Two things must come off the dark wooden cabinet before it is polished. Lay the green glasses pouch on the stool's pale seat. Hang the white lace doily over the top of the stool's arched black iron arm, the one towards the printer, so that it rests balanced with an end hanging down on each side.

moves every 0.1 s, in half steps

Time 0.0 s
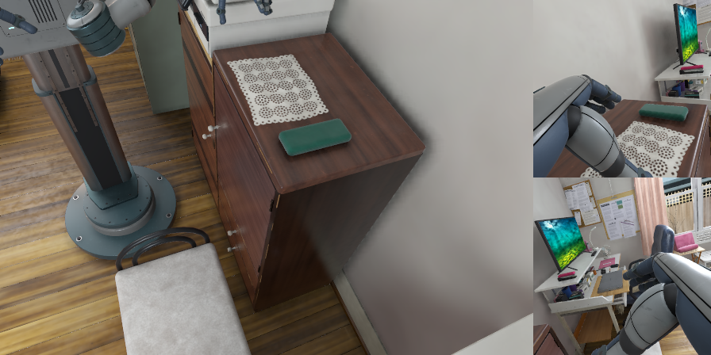C553 R404598387583555492504480402093t515490622i521603619m504605623r487605619l472601598e279582394 L498617457521579442414543527093t515510622i521397619m504395623r487394619l472398598e421616428

Lt500499500i500501500m500501500r500501500l500501500
L504500495503502501500t500495500i500504501m500505500r500505500l500503502
L512502488507506503500r500505500
L526502477511512507500t500495500m500505500r500505500
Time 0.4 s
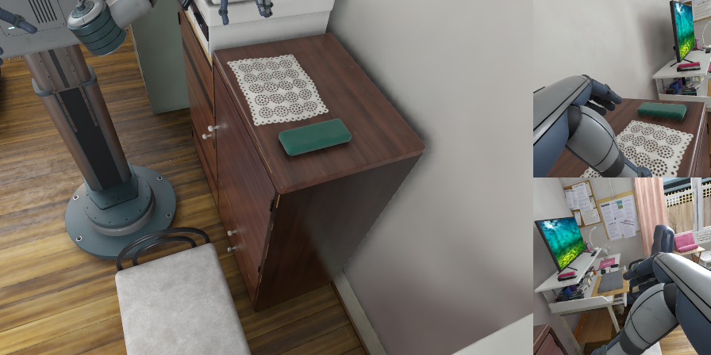C553 R404598387583555492504480402093t515490622i521603619m504605623r487605619l472601598e279583394 L499617456518581444414541531090t515505622i521400620m504400623r488399620l472401600e421615428

L540502465518518510500l500502501
L548504455524520513500
L552506450527522514500t500499500i500497499e538490512
L551506449524524513500t500491501i500501500m500502500e540494513
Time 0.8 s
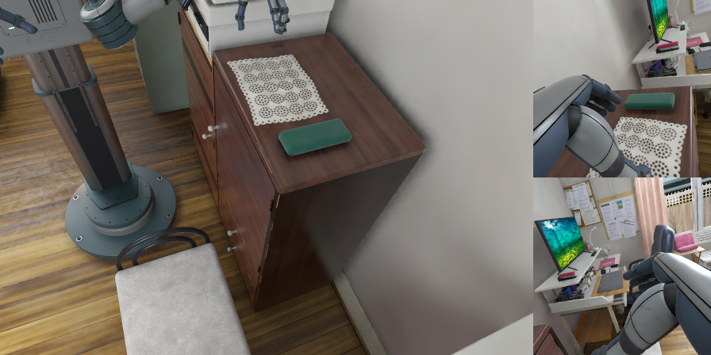C553 R404598387583555492504480402093t515490622i521603619m504605623r487605619l472601598e279583394 L509618447501591458417524551087t515503622i521399620m504402623r488401620l472403601e428612430

L551506449524524513500t500499500i500501501m500501500e542488517
L553506448527524514500t500502500i500503501e547486521
L551506449526524512500m500499500e546488522
L553506448524524513500e551488528
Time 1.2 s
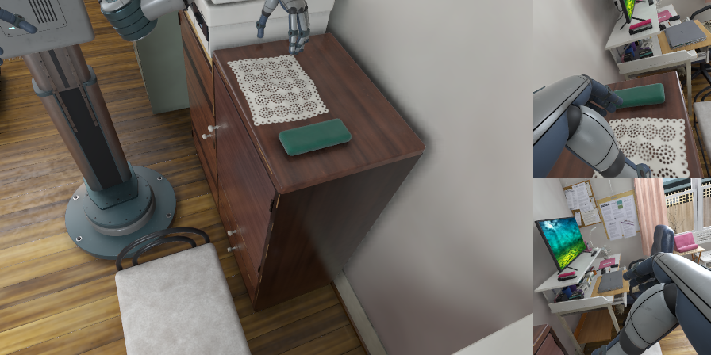C553 R404598387583555492504480402093t515490622i521603619m504605623r487605619l472601598e278583394 L520620436484596478427504568085t515502622i521402621m504402623r488401620l472403601e438609434

L553506448524524513500e558488535
L551506449524522513500
L545506455521520511500
L534504463516516507500
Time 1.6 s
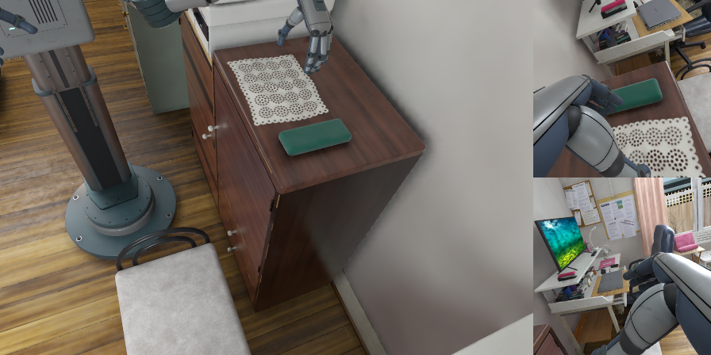C553 R404598387583555492504480402093t515490622i521603619m504605623r487605619l472601598e278583394 L530621427472596499440484579086t515503622i521402621m504402623r488401620l472403601e451605443

L522502475512510505500
L511500487
L504500495500502500500
hold
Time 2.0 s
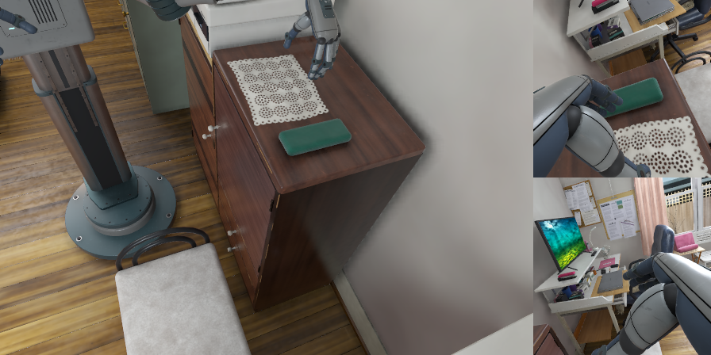C553 R404598387583555492504480402093t515490622i521603619m504605623r487605619l472601598e279583394 L532621424470595504444479580086t515503622i521402621m504402623r488401620l472403601e456603448

hold
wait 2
L502502503501500497500
L508504505501502495500e493496497
L512504505501502490500e494488494
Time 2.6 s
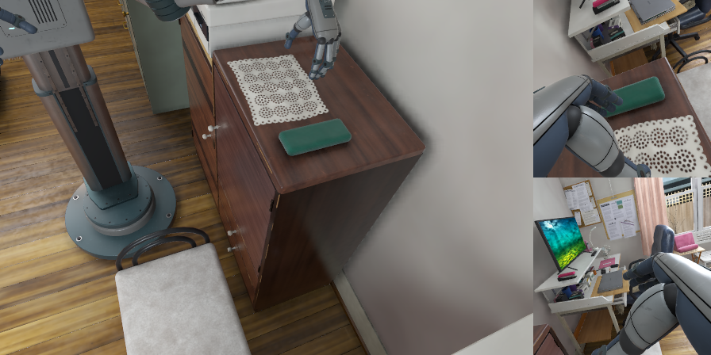C553 R404598387583555492504480402093t515490622i521603619m504605623r487605619l472601598e279583394 L533622425473596504443481580086t515503622i521402621m504402623r488401620l472403601e455603448

L516508507502502487500e489484493
L518512508502504485500e486482492
L521514504502506480500e482476490
L524518502503506477500e477474488
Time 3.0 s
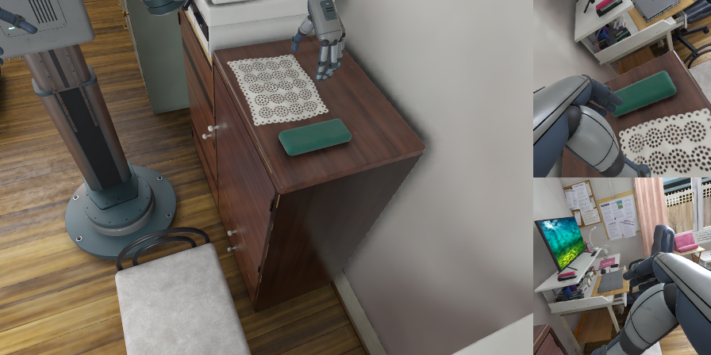C553 R404598387583555492504480402093t515490622i521603619m504605623r487605619l472601598e279583394 L537624426484599506444486582086t515503622i521402621m504402623r488401620l472403601e452599446

L524524497505504476500e476474487
L524526493506506475500e470474488
L520528483507506473500e470468488
L516530476510506471500e464468486
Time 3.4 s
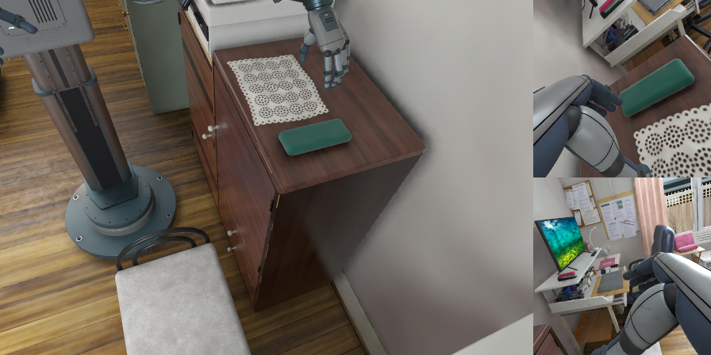C553 R404598387583555492504480402093t515490622i521603619m504605623r487605619l472601598e279582394 L543630425502599510446493584086t515503622i521402621m504402623r488401620l472403601e447593444

L512530470512508470500e462468488
L505526462509508469500e461468489
L499524456509510469500e460468491
L492520451512510470500e459470494
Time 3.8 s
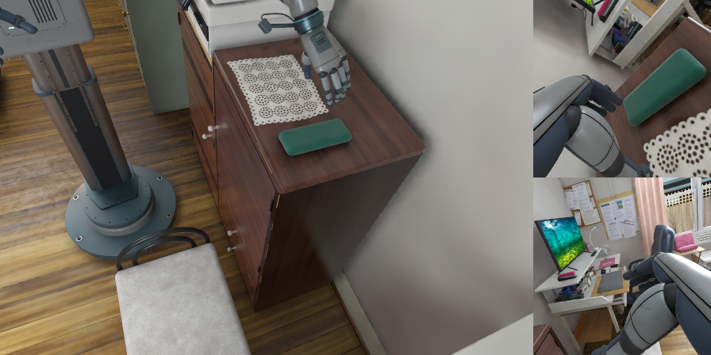C553 R404598387583555492504480402093t515490622i521603619m504605623r487605619l472601598e279582394 L545636417525595516450498587086t515503622i521402621m504402623r488401620l472403601e439586441

L487514447512510470500e459472494
L482510446512510470500e462474495
L479506450511510472500e466476497
L477502453509510476500e468480498
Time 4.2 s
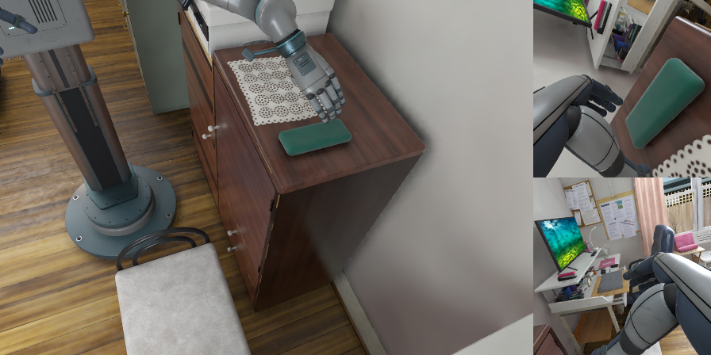C553 R404598387583555492504480402093t515490622i521603619m504605623r487605619l472601598e279582394 L542638406546586522457500590086t515503622i521402621m504402623r488401620l472403601e430581440

L477498458508510479500e471484499
L479498464506508483500e477488500
L483498471503506486500e482490501
L488498479503504489500e488492500
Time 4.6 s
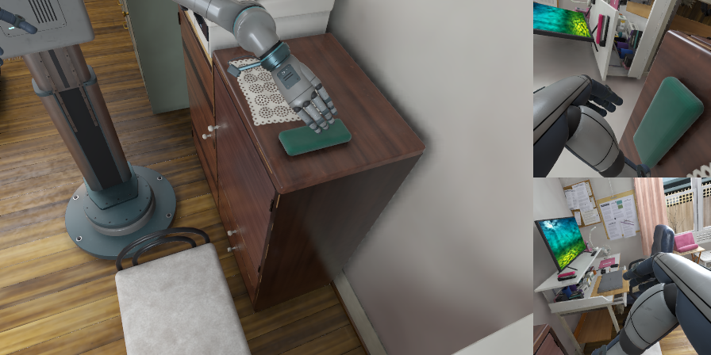C553 R404598387583555492504480402093t515490622i521603619m504605623r487605619l472601598e279583394 L538638398559578522462502593086t515503622i521402621m504402623r488401620l472403601e425578440

L494498490
hold
hold
hold
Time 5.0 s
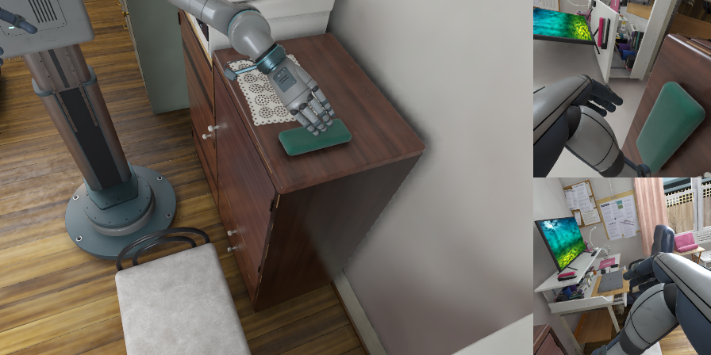C553 R404598387583555492504480402093t515490622i521603619m504605623r487605619l472601598e279582394 L537637396561576522463502593086t515503622i521402621m504402623r488401620l472403601e424577440

L505508501t500497500i500503501m500503500r500503500l500502501
L510518501
L520532502l500502501
L527544502502502499500
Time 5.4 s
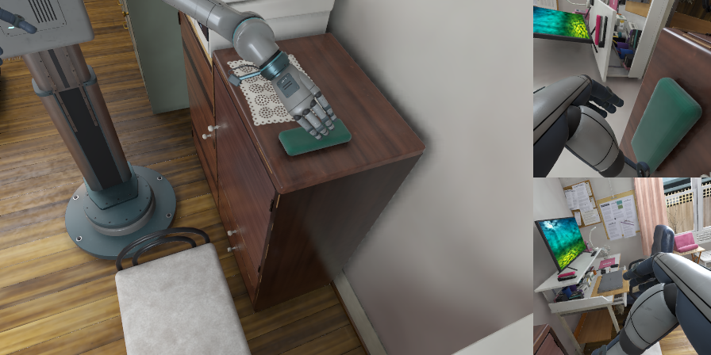C553 R404598387583555492504480402093t515490622i521603619m504605623r487605619l472601598e279582394 L540642397561576523463502593080t515500622i521405622m504405623r488404620l472405602e427579440

L528548504
L525546506
L516534504
L509524504
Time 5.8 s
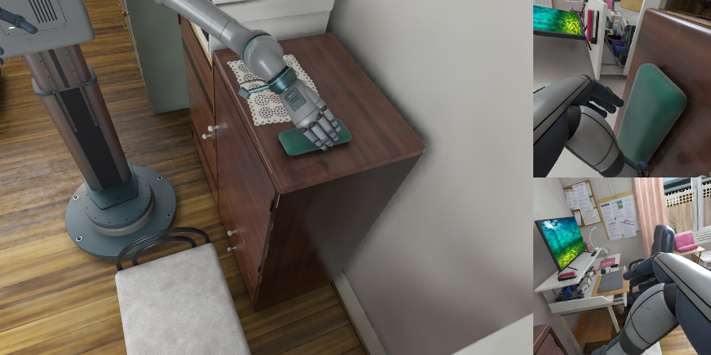C553 R404598387583555492504480402093t515490622i521603619m504605623r487605619l472601598e279582394 L545651398561576523464501593080t515500622i521405622m504405623r488405620l472405602e434583441

hold
L500502500
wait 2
L500502500
L500508500
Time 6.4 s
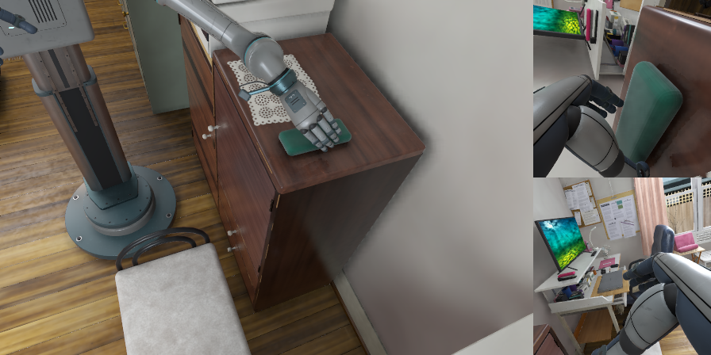C553 R404598387583555492504480402093t515490622i521603619m504605623r487605619l472601598e279582394 L545652398561576522464501593080t515500622i521405622m504405623r488405620l472405602e435583441

L500510500
L500510500
L500510500e510496508
L500512500e511496510
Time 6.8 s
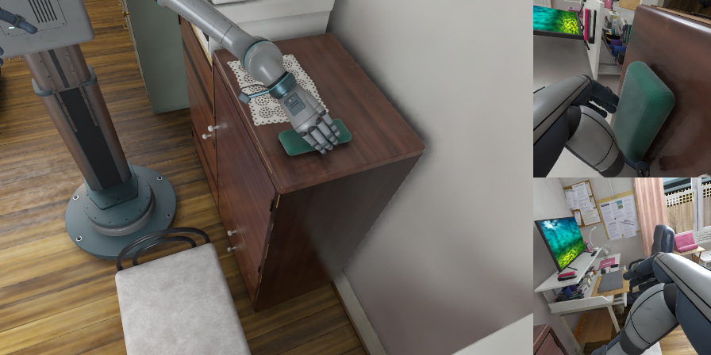C553 R404598387583555492504480402093t515490622i521603619m504605623r487605619l472601598e279582394 L545654398561576523464501593080t515500622i521405622m504405623r488405620l472405602e437583442

L500510500e508500505
L500510500e505500501
L500510500e505500501
L500498500t501499500i500498500r500503500l500502501e501500502
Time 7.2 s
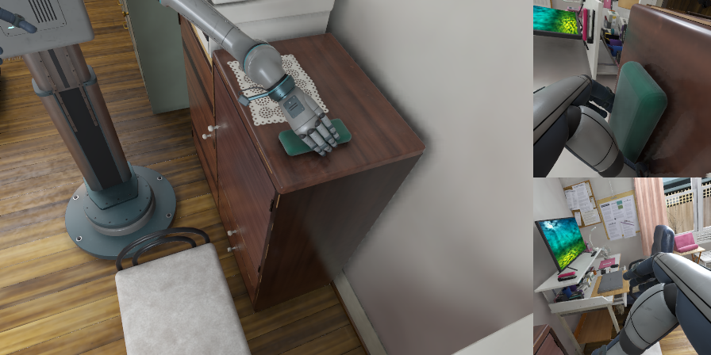C553 R404598387584554492504480402093t515490622i521603619m504605623r487605619l472601598e279582394 L545656398561576523464502593080t513500622i521405622m504405623r488405620l472405602e438583443

Lt502491500i500502500m500503500r500504500l500503501e498500501
Lt502483500i500507501m500505500l500503501
Lt501481499i500509502m500507500r500503500l500502501
L500500500t501481498i500511502m500510500r500507500l500505502
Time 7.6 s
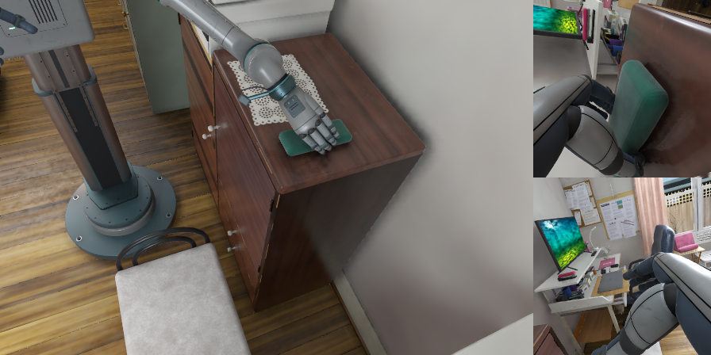C553 R404598387583555492504480402093t515490622i521603619m504605623r487605619l472601598e279583394 L545655398561576523464501593062t515487622i521410622m504410623r488409620l472409603e437583443

Li500510502r500507500l500506502
Lt501499500i500504501m500503500r500506500
Lt500510501i500497500m500499500r500504500l500504501
Li500497500m500499500r500503500
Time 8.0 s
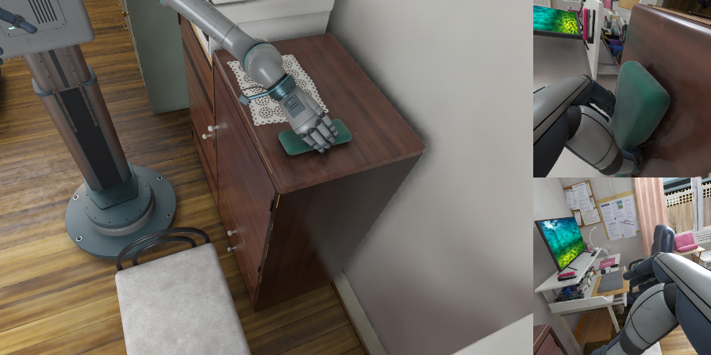C553 R404598387583555492504480402093t515490622i521603619m504605623r487605619l472601598e279583394 L545655398561576522464502593057t515486622i521414623m504414623r488416620l472415605e437583443

Lt500504500i500499500m500501500l500502501
Lr500502500l500502501
Lt501499499i500501500m500502500
Lt501493499i500504500m500503499
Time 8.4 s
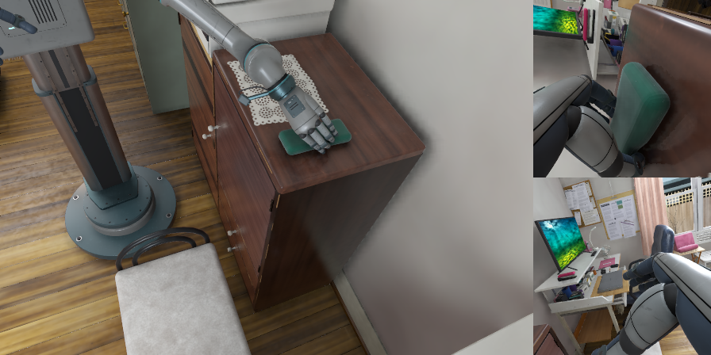C553 R404598387583555492504480402093t515490622i521603619m504605623r487605619l472601598e278583394 L545655398561576522464502593061t515490622i521412623m504415623r488419620l472418606e437583443

Lt501486498i500508500m500505499
Lt501481497i500511500m500506499r500501500
Li500510500m500506499r500502500l500502500
Lt501488498m500506500r500503500l500503501
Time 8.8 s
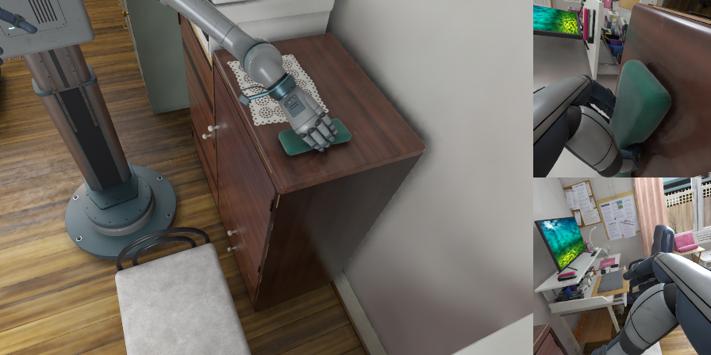C553 R404598387583555492504480402093t515490622i521603619m504605623r487605619l472601598e279583394 L545655398561576522464502593046t514480621i521418623m504418622r488420620l472418606e437583443

Lt501494499i500505500m500505500r500503500
Lt501498500i500503500m500503500r500503500l500502501
Lt501500500m500503500l500502500
Lt501500500i501502500r500502500l500502500
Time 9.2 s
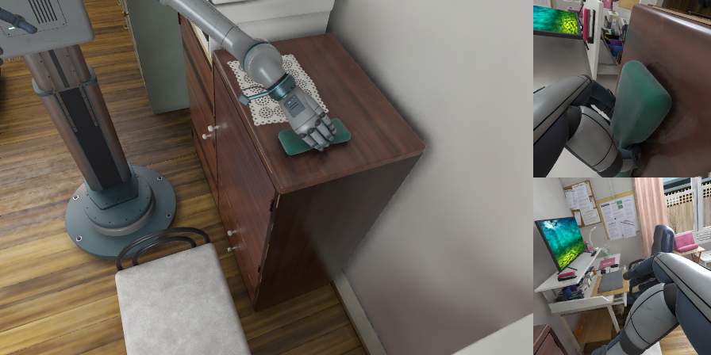C553 R404598387583555492504480402093t515490622i521603619m504605623r487605619l472601598e279583394 L545655398561576522464502593047t515481621i520419623m504420623r488423620l472422607e437583443

Lt500499500i501501500r500502500l500502500
Lt500499500
L500498500
L499492498t500499500
L496480498i500501500m500502500
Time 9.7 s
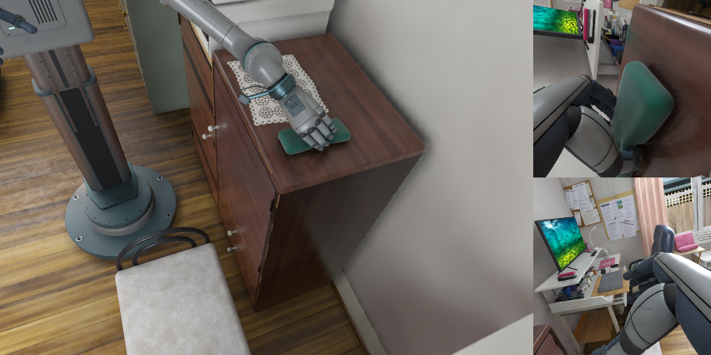C553 R404598387583555492504480402093t515490622i521603619m504605623r487605619l472601598e279583394 L545655398561576522464501593049t515484622i521419623m504420623r488425620l472424607e437583443

L492468498
L492456498
L489452497t500499500
L492460498
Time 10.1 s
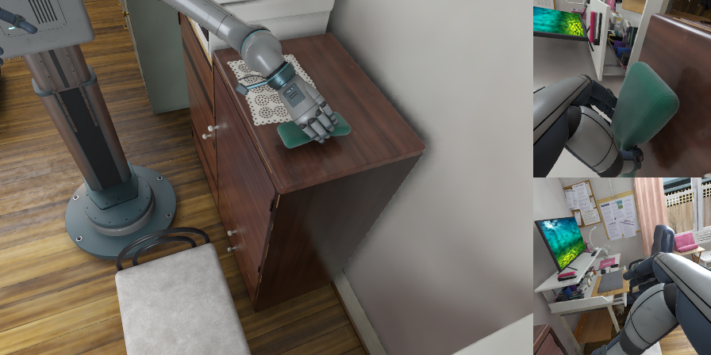C553 R404598387583555492504480402093t515490622i521603619m504605623r487605619l472601598e279583394 L543646397561576522464502593050t515484622i521419623m504420623r488425620l472424607e432581441

L495468499
L497480499
hold
hold
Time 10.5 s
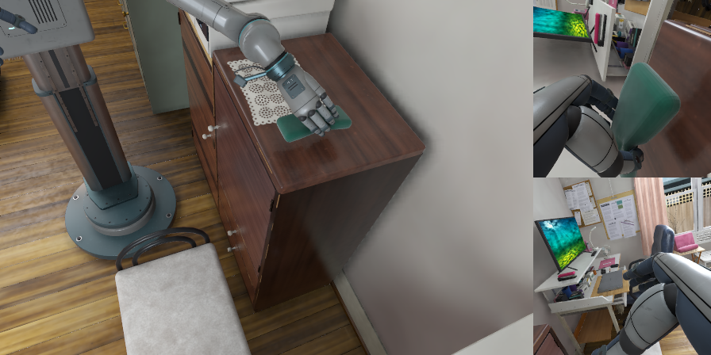C553 R404598387583555492504480402093t515490622i521603619m504605623r487605619l472601598e279583394 L542642397561576522464502593050t515485622i521419623m504421623r488425620l472424607e430580441

L491500489500504500500
L479500473500508500500
L463500450500516500500
L449500430500524500500e492486507
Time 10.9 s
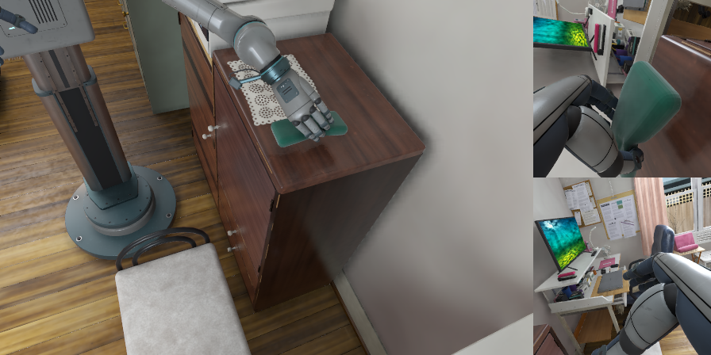C553 R404598387583555492504480402093t515490622i521603619m504605623r487605619l472601598e279583394 L538642391562576518470501595050t515485622i521419623m504421623r488425620l472424607e428579441

L441500421500528500500e494486506
L438500416498530501500
L437502414498530501500
L437500414500530500500
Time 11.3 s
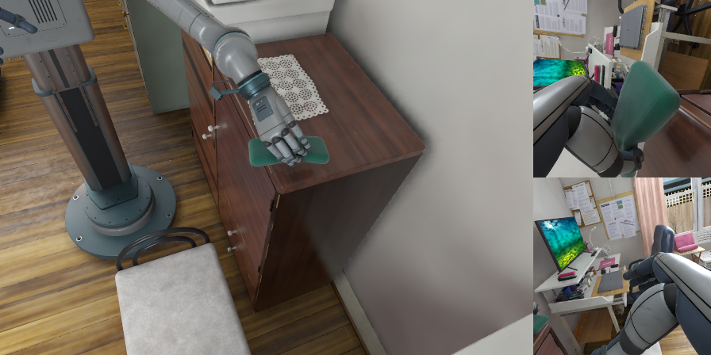C553 R404598387583555492504480402093t515490622i521603619m504605623r487605619l472601598e279583394 L525642373565576504491502600050t515485622i521419623m504421623r488425620l472424607e427578441

L436500412500530500500
L437502414500530500500
L438504418498530501500
L439510425498530501500e510518494
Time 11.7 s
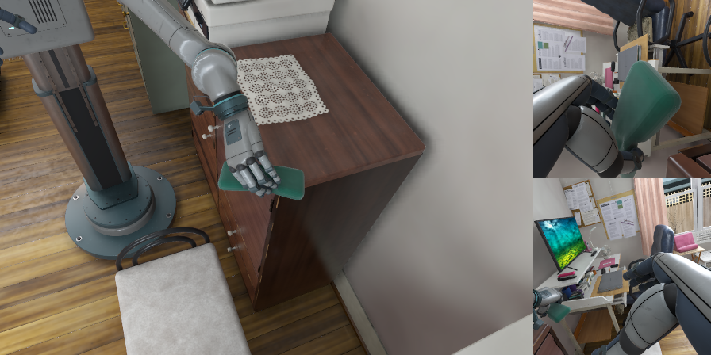C553 R404598387583555492504480402093t515490622i521603619m504605623r487605619l472601598e279583394 L512643354564576490514502599050t516485622i521419623m504421623r488425620l472424607e426582438

L441520435498530501500e515516498
L442532446500530500500e517518497
L447540457500530500500
L448552468498530501500
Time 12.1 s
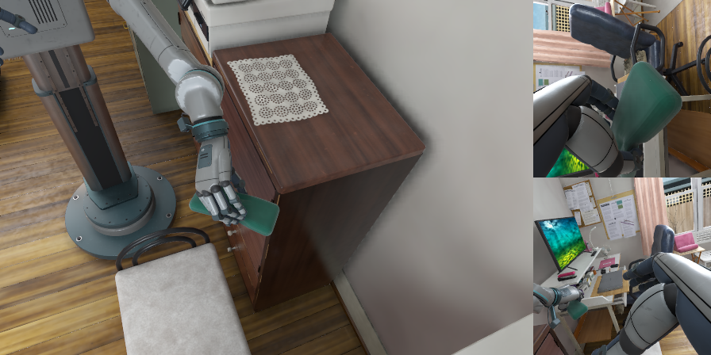C553 R404598387583555492504480402093t515490622i521603619m504605623r487605619l472601598e279583394 L499649341560576476535501594050t516485622i521419623m504421623r488425620l472424607e429586437

L449566481498530501500
L452576494500528500500
L451586504500530500500
L453590507500530500500
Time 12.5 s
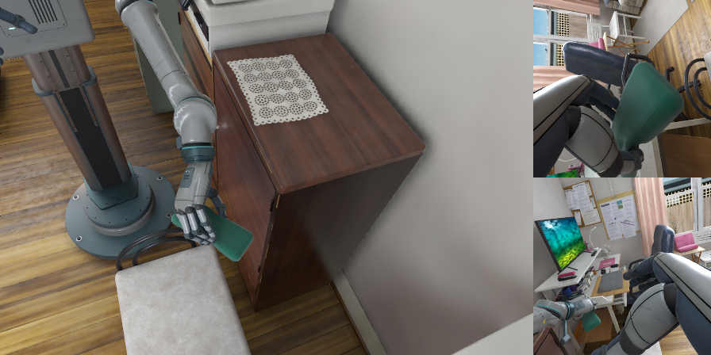C553 R404598387583555492504480402093t515490622i521603619m504605623r487605619l472601598e279583394 L488665338554576463555502584050t516485622i521419623m504421623r488425620l472424607e435589438

L452596510500530500500
L453594512498530501500e538542505
L453596514498530501500e534550503
L454596513500530500500e520560495
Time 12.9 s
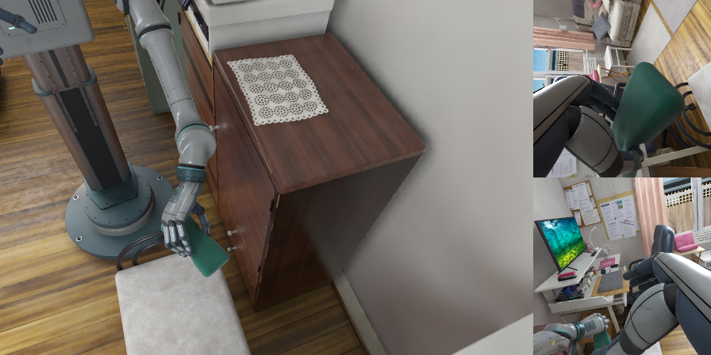C553 R404598387583555492504480402093t515490622i521603619m504605623r487605619l472601598e278583394 L477686340544576452572502569050t516485622i521419623m504421623r488425620l472424607e442598439

L455594510500530500500e511568491
L452594510500530500500e507574491
L452594510500530500500e500580493
L453596512500530500500e492590495
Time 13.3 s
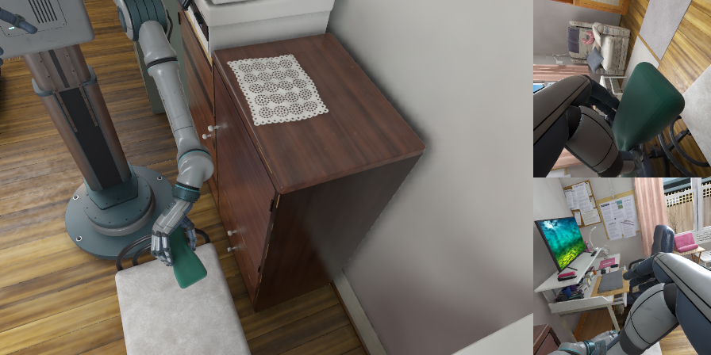C553 R404598387583555492504480402093t515490622i521603619m504605623r487605619l472601598e279583394 L466707342532576443586502551050t516485622i521419623m504421623r488425620l472424607e444614437

L459586510500526500500e491588501
L465570507500520500500e488580503
L477548504500514500500
L486528504498510501500
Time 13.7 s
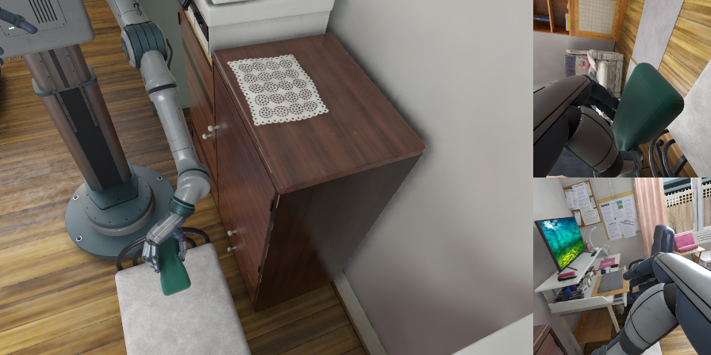C553 R404598387583555492504480402093t515490622i521603619m504605623r487605619l472601598e279582394 L459722343523576439593502537050t516485622i521419623m504421623r488425620l472424607e441631438

L492512502
hold
hold
hold
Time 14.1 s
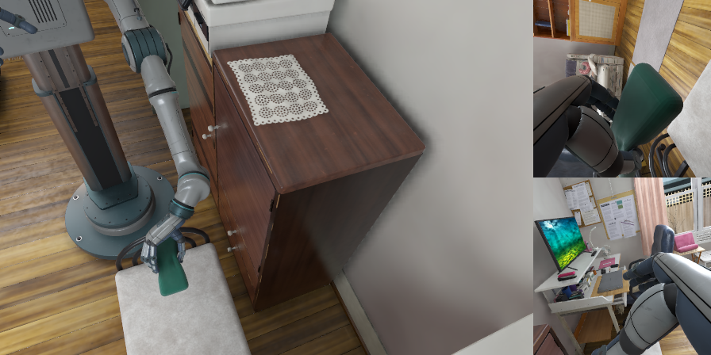C553 R404598387583555492504480402093t515490622i521603619m504605623r487605619l472601598e279582394 L457724344521576438594503535050t516485622i521419623m504421623r488425620l472424607e440634438

R500502500 L500502500
R500508500e500510500 L500508500e499508498
R500516500e500518500 L500516500e499514498
R500524500e500526500 L500522500e500522500
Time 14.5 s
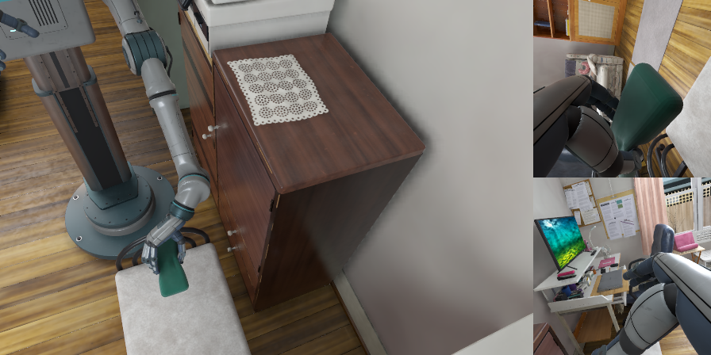C553 R404600387583555492504480402093t515490622i521603619m504605623r487605619l472601598e279584394 L457726344521576438594503535050t516485622i521419623m504421623r488425620l472424607e440636438

R500530500e500532500 L499530498e500530500
R500538500e500538500 L500538500e500540500
R500546500e500540500 L500546500e498550501
R500550500e500540500 L502548499e498556504
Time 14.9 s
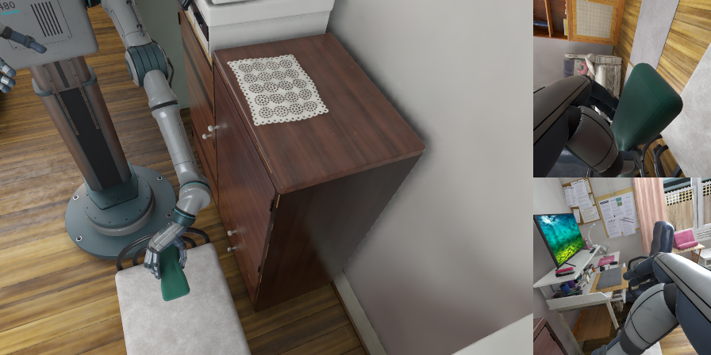C553 R404609387583555492504480402093t515490622i521603619m504605623r487605619l472601598e279592394 L457736344521576438594503535050t516485622i521419623m504421623r488425620l472424607e440644438

R500548500e500542500 L500548500e498552504
R500540500e500542500 L500540500e500540500
R500538500e500540500 L500538500e500536500
R500540500e500540500 L500540500e500540500
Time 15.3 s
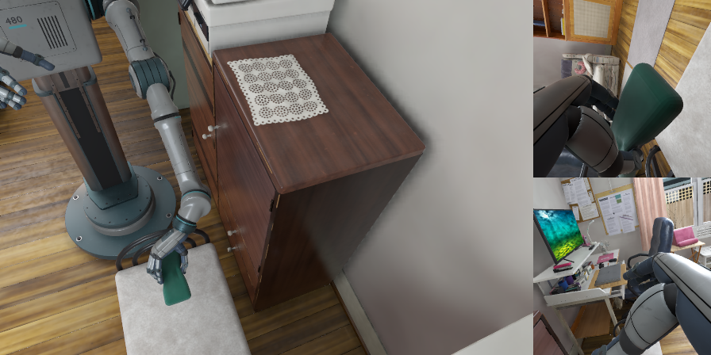C553 R404619387583555492504480402093t515490622i521603619m504605623r487605619l472601598e279601394 L457745344521576438594503535050t516485622i521419623m504421623r488425620l472424607e440655439

R500540500e500540500 L500540500e500542500
R500538500e500540500 L500538500e500540500
R500536500e500538500 L500536500e500536500
R500538500e500538500 L500536500e500536500
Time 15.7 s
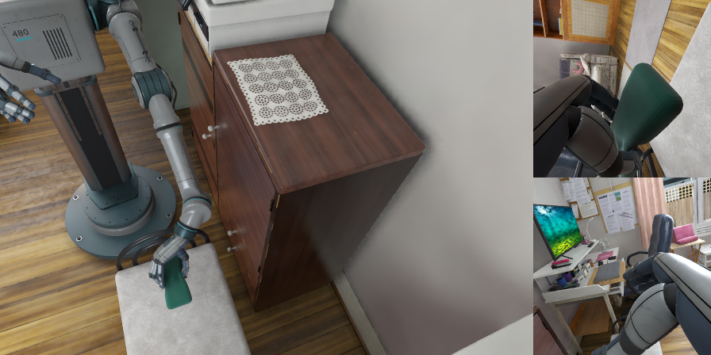C553 R404627387583555492504480402093t515490622i521603619m504605623r487605619l472601598e279610394 L457753344521576438594503535050t516485622i521419623m504421623r488425620l472424607e440663439

R500538500e500538500 L500538500e500538500
R500538500e500538500 L500538500e500538500
R500538500e500538500 L500538500e500540500
R500536500e500538500 L500534500e502534499
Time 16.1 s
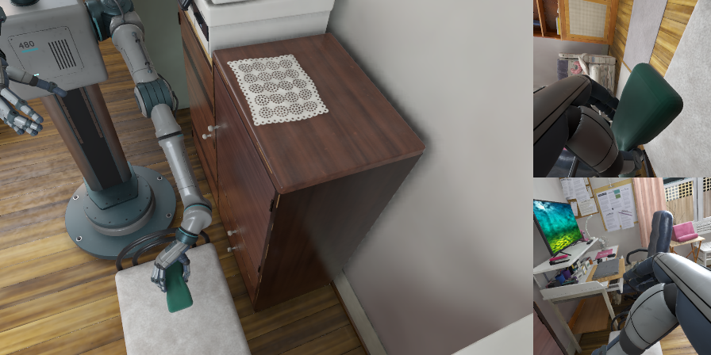C553 R404636387583555492504480402093t515490622i521603619m504605623r487605619l472601598e279618394 L457762344521576438594503535050t516485622i521419623m504421623r488425620l472424607e440672439

R500536500e499538503 L500536500e502534499
R500540500e499540503 L502540499e500540500
R500544500e500544500 L500546500e498546501
R500542500e500544500 L500542500e500540500
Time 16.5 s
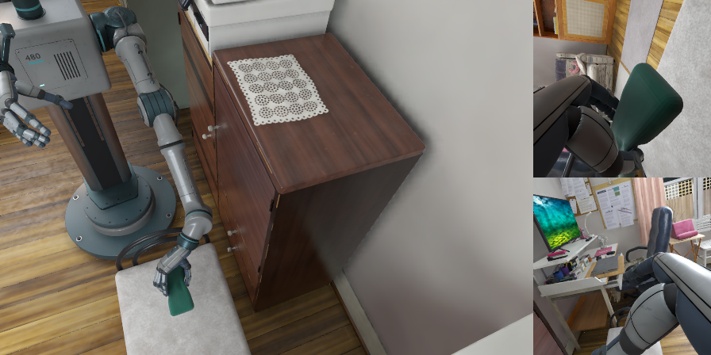C553 R404644387583555492504480402093t515490622i521603619m504605623r487605619l472601598e279627394 L457771343521576438594503535050t516485622i521419623m504421623r488425620l472424607e440681439

R498542501e500542500 L500540500e500540500
R498538501e500540500 L500536500e500538500
R500538500e500538500 L498540501e500540500
R500540500e500540500 L500540500e500540500
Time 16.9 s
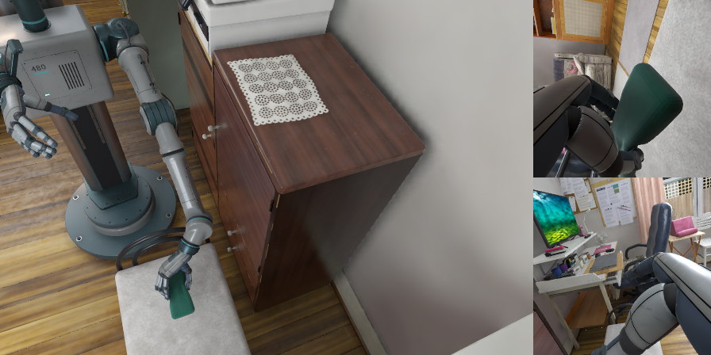C553 R404653387583555492504480402093t515490622i521603619m504605623r487605619l472601598e278636394 L457779344521576438594503535050t516485622i521419623m504421623r488425620l472424607e440689439

R500540500e500540500 L500540500e500540500
R500538500e500538500 L500538500e500538500
R500536500e500538500 L500536500e500536500
R500538500e500538500 L500536500e500536500
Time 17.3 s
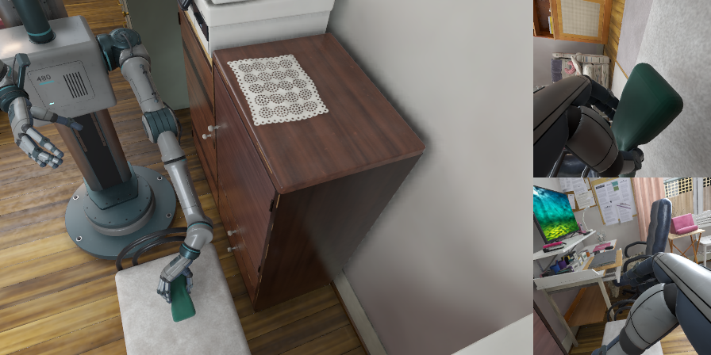C553 R404661387583555492504480402093t515490622i521603619m504605623r487605619l472601598e278644394 L457788343521576438594503535050t516485622i521419623m504421623r488425620l472424607e440698439

R500538500e500538500 L500536500e500536500
R500538500e500536500 L500538500e500538500
R500536500e501536502 L500536500e500536500
R501534502e501536502 L500534500e501532497
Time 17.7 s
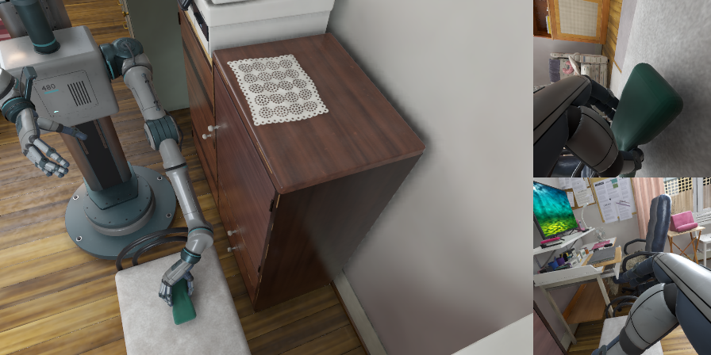C553 R404670387583555492504480402093t515490622i521603619m504605623r487605619l472601598e278652394 L457796343521576438594503535050t516485622i521419623m504421623r488425620l472424607e440706439

R501530502e501538502 L500530500e502524496
R500524500e499534503 L500524500e504516495
R500516500e498522501 L500514500e503512498
L500504500
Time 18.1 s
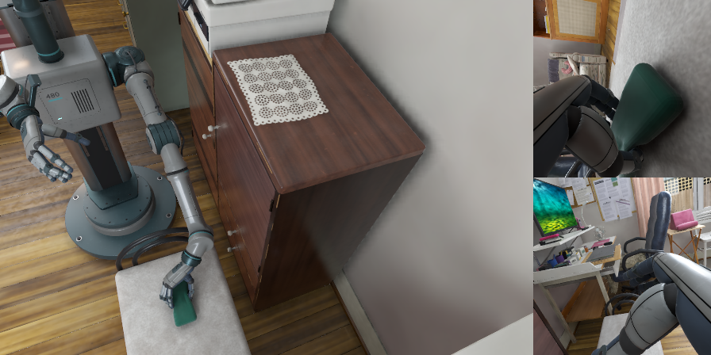C553 R404674387583555492504480402093t515490622i521603619m504605623r487605619l472601598e279659394 L457800343521576438594503535050t516485622i521419623m504421623r488425620l472424607e440710438

hold
hold
hold
L500502500
hold
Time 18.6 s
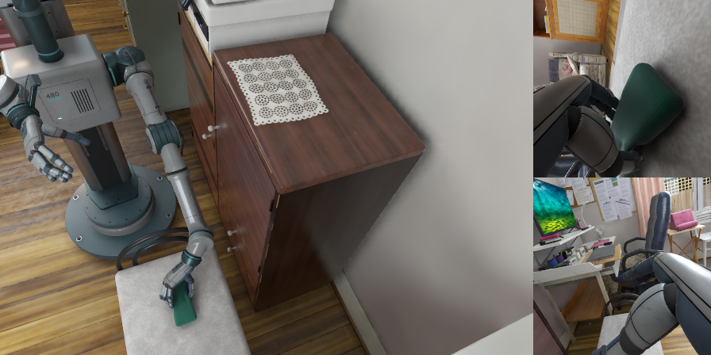C553 R404674387583555492504480402093t515490622i521603619m504605623r487605619l472601598e279659394 L458800343521576438594503535050t516485622i521419623m504421623r488425620l472424607e440710438

hold
Le483502491
Le474502488
Le477504488
